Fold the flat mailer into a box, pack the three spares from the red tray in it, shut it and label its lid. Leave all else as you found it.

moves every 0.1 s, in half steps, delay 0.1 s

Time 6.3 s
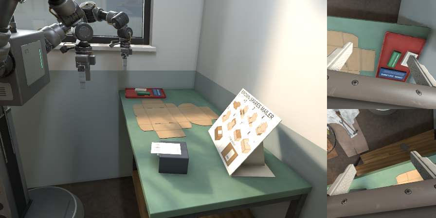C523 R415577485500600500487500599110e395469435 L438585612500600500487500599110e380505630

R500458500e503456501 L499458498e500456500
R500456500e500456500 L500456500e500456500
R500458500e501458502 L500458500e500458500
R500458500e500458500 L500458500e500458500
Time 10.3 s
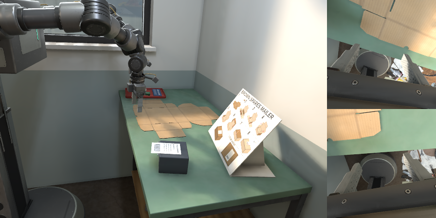C523 R471609498498600506530506405084e439507449 L462609573500600494532494405084e414507605

L505512490
R501498502
L496498501
hold
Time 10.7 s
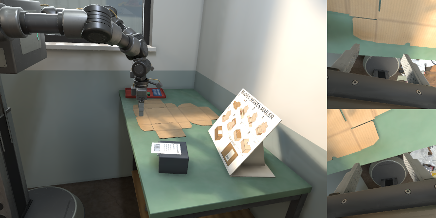C523 R474612499499600506515506401084e439514452 L463612571501600494515494401084e416511602

hold
hold
R503500501 L502500499
L500500500
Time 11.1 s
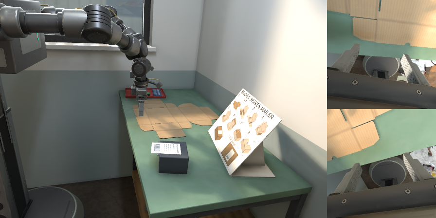C523 R474612499499600506515506401084e439514452 L463612571501600494515494401084e416511602

hold
hold
hold
hold
B506500502
